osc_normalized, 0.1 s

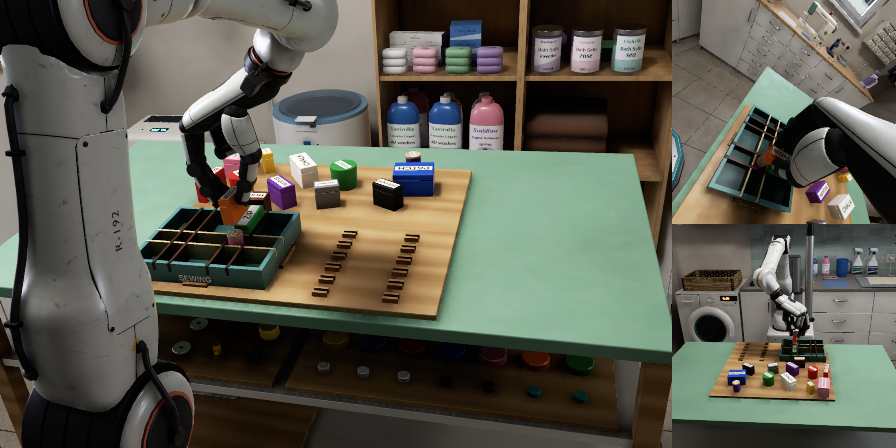R 529 78 120, 2 0 -100, 13 99 0, 14, tips 21 48 176, 33 83 178, 9 84 178, -14 58 81, -30 58 74. Base. Camera -332 -343 559, 84 26 -47, 25 -97 -8

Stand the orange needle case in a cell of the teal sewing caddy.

[-0.087, 0.142, -0.036, -0.002, 0.001, 0.053, 0.99, 0.000, 0.000, 0.000, 0.000, 0.000, 0.000, 0.000, 0.000, 0.000, 0.000, 0.000, 0.000, 0.000, 0.000, 0.000, 0.000, 0.000, 0.000]
